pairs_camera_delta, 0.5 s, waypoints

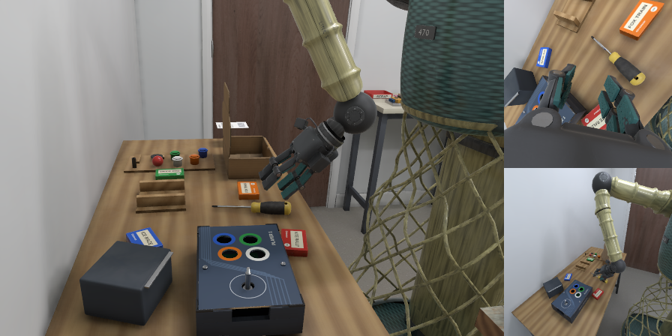R 57 33 907, -67 64 38, 71 38 60, 52. Base. Camera 495, 3 -92 -38

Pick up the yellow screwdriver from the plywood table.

position x=+3 y=-2 z=+73 rotation rx=+40.2 ry=-35.6 rz=-8.3 | base forward=+0 left=+0 turn_left=+0.0
